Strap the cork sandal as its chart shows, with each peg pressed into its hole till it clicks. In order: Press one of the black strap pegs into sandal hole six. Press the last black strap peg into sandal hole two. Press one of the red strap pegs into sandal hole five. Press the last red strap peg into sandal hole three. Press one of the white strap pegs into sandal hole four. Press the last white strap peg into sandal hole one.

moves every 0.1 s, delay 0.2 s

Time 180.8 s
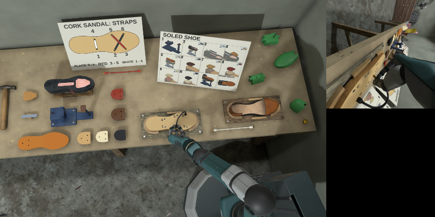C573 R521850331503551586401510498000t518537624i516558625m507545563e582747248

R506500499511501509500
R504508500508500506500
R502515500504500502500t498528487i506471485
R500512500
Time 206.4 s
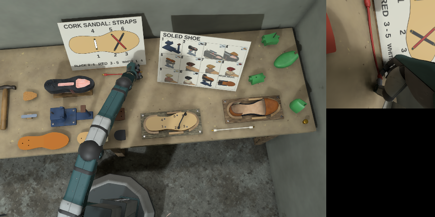C573 R474869411554582518467500595001t517534606i519557607m506544566e431801294

R500475500500501501500
R496463497502504504500t502515491i503486492m500501498
R493460495504507508500t501511493i501490495m500501498
R490463494504510511500t501509495i502493497
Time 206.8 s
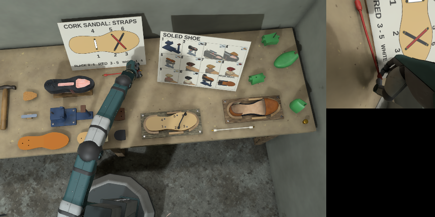C573 R474862411553583518469500595001t518534607i519556607m506544563e431799293

R489469493504512514500
R489472493505512514500
R488471492505512513500
R488471492505511513500
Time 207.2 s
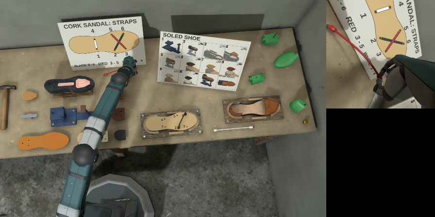C573 R470849408543589516482490598002t518534606i519557608m506545562e429788289

R489473492504511514500
R489475491504512514500i500490495m500500501
R488477491505512514500
R487478490505511514500
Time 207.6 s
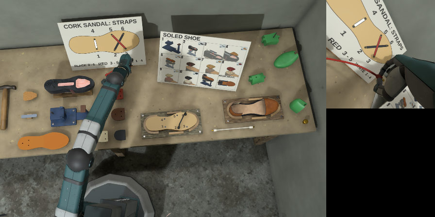C573 R464835404525595518506480598001t518535606i520557608m506545562e426779284

R487481489505511513500
R488483487505511513500
R487485486505511514500
R486487486506511514500
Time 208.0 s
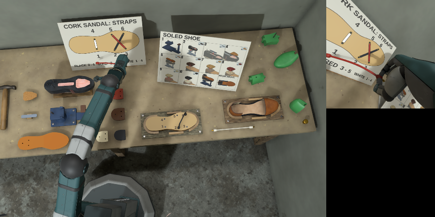C573 R458827401510597522524476594001t518535606i518556608m506545562e424771277

R485489485506511514500
R483490482506510514500
R481491480506510514500
R477491476507509514500
